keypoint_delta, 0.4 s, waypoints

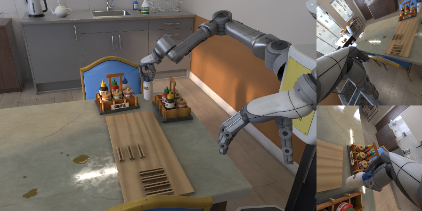R -47 555 1359, 9 97 22, -92 0 38, 21, tips 15 31 134, 27 70 136, 6 68 135, -11 46 60. L 204 335 448, 0 100 0, 94 0 -34, 104, tips 9 10 133, 25 -112 135, 7 -113 135, -11 -113 131. Base. Camera 763, 1 47 88, 100 -1 0

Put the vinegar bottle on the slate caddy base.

R527484539498500489535500492t502520494i498487496m501494497r500499501 L500500500 B500500500
